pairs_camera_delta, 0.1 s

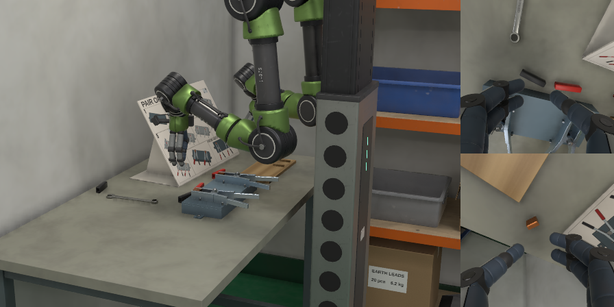R 96 -66 2633, -14 89 43, -96 0 -29, 32, tips 0 -25 146, 12 24 147, -12 24 146. L -149 14 2175, 0 96 28, 23 -27 94, 32, tips 0 25 145, 12 -24 147, -12 -24 147. Base. Camera 1549, 0 -96 -28

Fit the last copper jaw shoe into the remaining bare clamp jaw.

R: position x=+1 y=+10 z=+2 rotation rx=-0.1 ry=-3.1 rz=-2.5 grip=+1 thumb thumb_x=+0 thumb_y=-1 thumb_z=+0 index index_x=+0 index_y=+0 index_z=+0 middle middle_x=+0 middle_y=+1 middle_z=+0 | L: position x=+0 y=+0 z=+0 grip=+1 thumb thumb_x=+0 thumb_y=+0 thumb_z=+0 index index_x=+0 index_y=+0 index_z=+0 middle middle_x=+0 middle_y=+0 middle_z=+1 | base forward=+0 left=+0 turn_left=+0.0
